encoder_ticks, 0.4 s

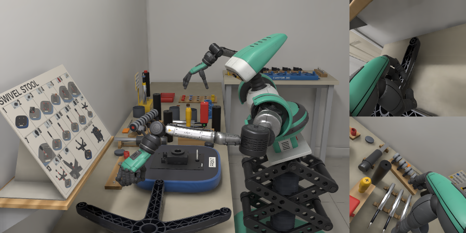R joints 41 105 19 134 103 -82 47, 426 -265 284, 0 0 -100, 100 0 0, 96, tips 15 -12 123, 21 106 124, 4 106 125, -13 107 122, -28 104 102. L joints 126 78 -101 85 66 -69 47, 615 545 129, -1 2 -100, -80 -60 0, 11, tips 17 -28 107, 18 -66 107, 6 -43 74, -10 -40 66, -22 -39 60. Torso joints 92. Base. Camera 339 1682 777, 10 -94 -32, -99 -10 -2
2516,3246,2269,3567,3215,1117,2587,96,15,-12,123,21,106,124,4,106,125,-13,107,122,-28,104,102,3486,2937,901,3018,2794,1260,2586,11,17,-28,107,18,-66,107,6,-43,74,-10,-40,66,-22,-39,60,92,0,0,2048

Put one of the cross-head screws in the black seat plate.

2516,3245,2269,3567,3214,1116,2586,96,15,-12,123,21,106,124,4,106,125,-13,107,122,-28,104,102,3466,2919,902,3020,2810,1295,2557,11,17,-28,107,18,-66,107,6,-43,75,-10,-40,67,-20,-39,60,92,0,0,2048
